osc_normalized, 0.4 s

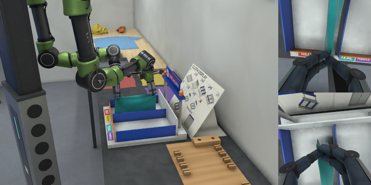R 524 -122 163, 19 -12 -97, -47 -88 1, 0, tips 0 -13 143, 12 -1 142, -12 -2 145. L 354 -20 163, 1 2 -100, -47 -88 -2, 0, tips 0 11 145, 12 -1 147, -12 0 146. Base. Camera -381 -1198 795, 55 73 -41, 79 -61 -2

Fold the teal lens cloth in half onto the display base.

[-0.098, -0.184, -0.038, 0.000, 0.000, 0.000, 1.00, 0.000, 0.000, 0.000, 0.000, 0.000, 0.000, 0.000, 0.000, 0.000, -0.097, -0.185, -0.038, 0.000, 0.000, 0.000, 1.00, 0.000, 0.000, 0.000, 0.000, 0.000, 0.000, 0.000, 0.000, 0.000, 0.000, 0.000, 0.000]
